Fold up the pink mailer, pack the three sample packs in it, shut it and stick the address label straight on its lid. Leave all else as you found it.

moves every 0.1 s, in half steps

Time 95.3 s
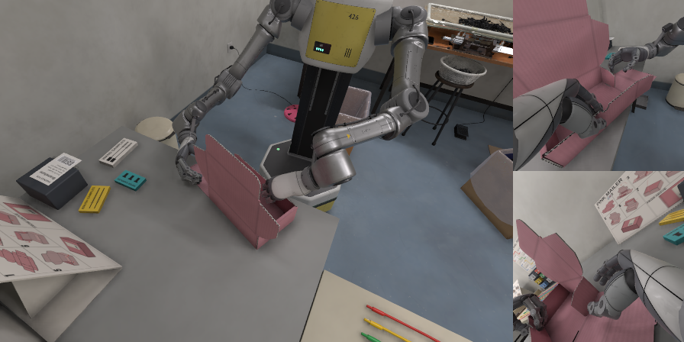C547 R471657392577523440440495420043t514521634i525580635m507580635r488581631e482653524 L525658375485591539595502531000t517456633i524440635m506445634r489446631e623607419

Lt492473488
Lt492473488
Lt492473488
R504492507503500503500t501504500i500496500m500496500r500497500 Lt492473487
R509480522508500506500t501505500i500495500m500495500r500495500 Lt492473487
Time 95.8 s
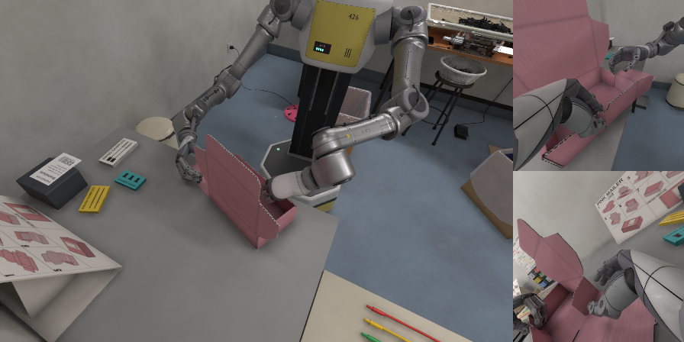C547 R472656393577525441440495420039t514523634i525578635m507579635r488580631e481653525 L525658375485591539595502531000t517456633i524440635m506445634r489446631e623607419

R516464541514500513500t500501500i500498500m500498500 Lt492473487
R524446562521500521500t501507499i499497500m500498500r500497500 Lt492473488
R535438569522502525500t500501500i500499500 Lt492473488
R547444570520504527500t500504499i500497499 Lt492473488
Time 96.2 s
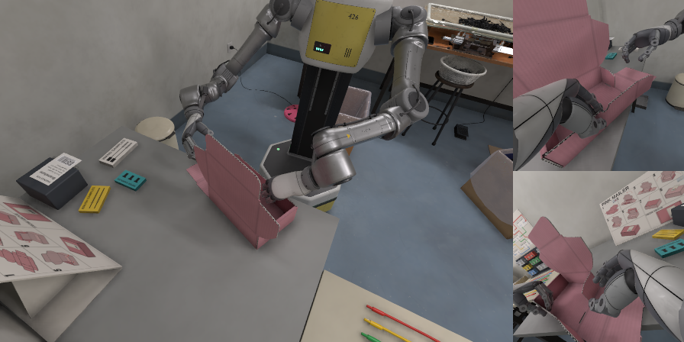C547 R477646407570545444439497421031t515528634i525575635m507576635r488576631e477653536 L525658375485591539595502531000t517456633i524440635m506445634r489446631e623607419

R563458561517506529500t500508498i500494499m500496499 Lt492473487
R576470555513508530500t500499500i500501500m500499500 Lt492473487
R587478548508510533500i500502501 Lt491473487
R594486544506510534500 Lt491474488m499507496
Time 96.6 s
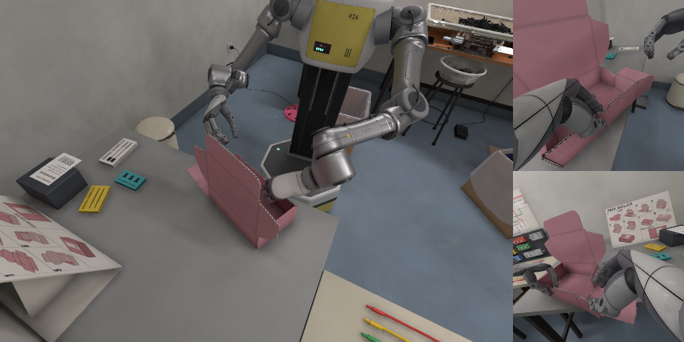C547 R493640418552565444434488426030t515528634i525575635m507574635r488576631e482657541 L525658375485591539595502531000t517456633i524440635m506445634r489446631e623607419

R588498537504508528500 Lt491474488
R576516526502508522500 Lt491474488
R560540514503504516500 Lt491474488
R546564501503502510500 Lt491474488m500508497
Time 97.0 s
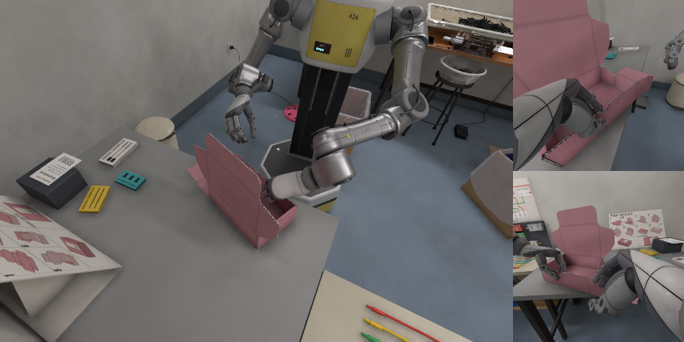C547 R506644423539572442432480429032t515527634i525575636m507574635r488576631e494665543 L525658375485591539595502531000t518456633i524440635m505446634r489446631e623607419

R530572489 Lt491474488
R514566483 Lt491474487m500508496
R495548474 Lt491474488
R475526465 Lt491474488
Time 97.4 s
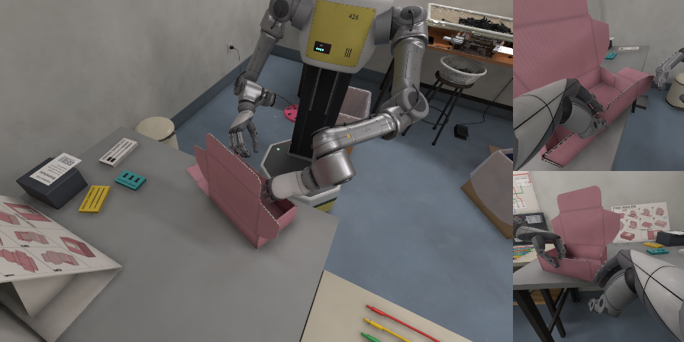C547 R508659418537573443432479429032t515527634i525575636m507574635r488576631e501668545 L525658375485591539595503531000t517457633i524440635m506446634r489446631e623607419

R460508462501500498500e468484470 Lt491473488m500507496
R454500463503500497500e459478466 Lt491473488
R460496462507500494500 Lt491474488
R472494454511500488500 Lt491473488
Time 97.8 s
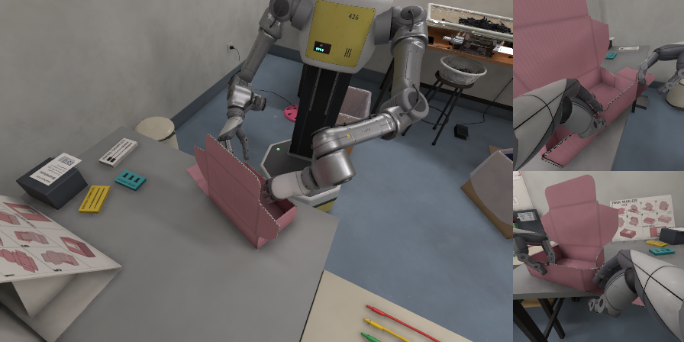C547 R499659410541573446432485428031t515527634i525575636m507574635r488576631e494664538 L525658375485591539595503531000t517456633i524440635m506446634r489446631e623607419

R487492448516502485500m499502500 Lt491474488
R507492446516502485500i500501500m500501500 Lt491474488
R524494453512500490500 Lt491473488
R538496466507500496500i500504500 Lt491473488
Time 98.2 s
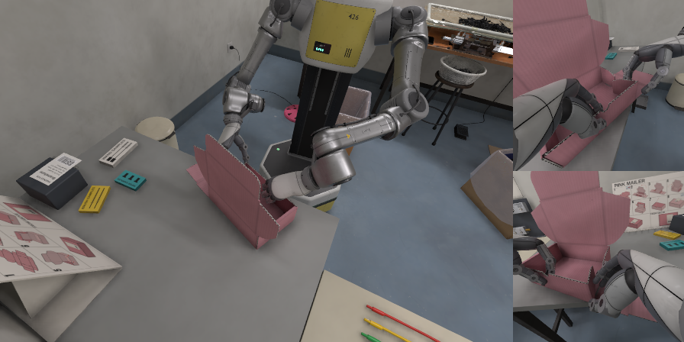C547 R501658399548574453431499428032t515527634i524574635m507575635r488576631e492660523 L525658375485591539595502531000t517457633i524440635m506446634r489446631e623607419

R544498479 Lt491473488
R535500492500500500500i501502500 Lt491473488
R520498498 Lt491473487
R504498501 Lt491473487
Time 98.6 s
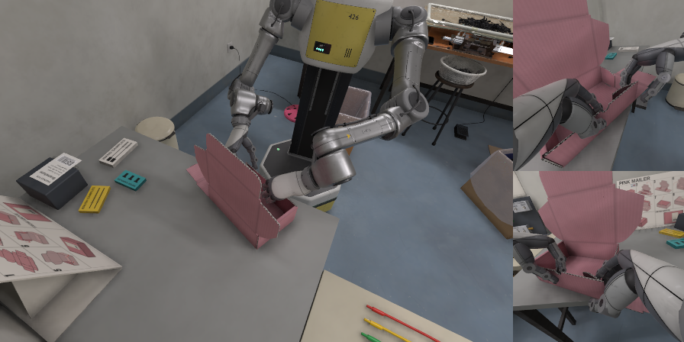C547 R507658397548575454431500428033t515527634i525577635m507575635r488576631e496660519 L525658375485591539595503531000t517457633i524440635m506446634r489446631e623607419

R485494504499500498500i500499500 Lt491473487
R463488509497498497500 Lt491474488
R455474517494496493500i500498500e458484520 Lt491474488
R458454527490492488500i500498500 Lt491474488
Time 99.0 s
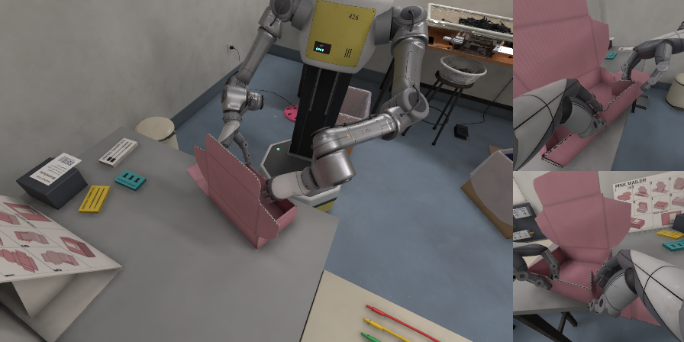C547 R500654400552571452432500426033t515527634i525576635m507575635r488576631e491659522 L525658375485591539595503531000t517456633i524440635m506446634r489446631e623607419

R463456546487492485500 Lt491474488
R466476568485494485500 Lt491474488
R465494587485496485500 Lt491474488
R464504600487496483500 Lt491474488
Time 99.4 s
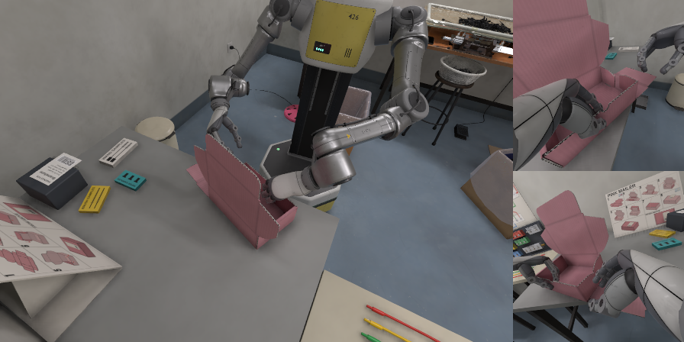C547 R493649416561559448435500424032t515527634i525575635m507575635r488576631e485659538 L525658375485591539595503531000t517456633i524440635m506446634r489446631e623607419

R465514602486496481500 Lt491474488
R466524597487496483500 Lt491474488
R465538587487496485500 Lt491474487
R465558575489498484500 Lt491474488
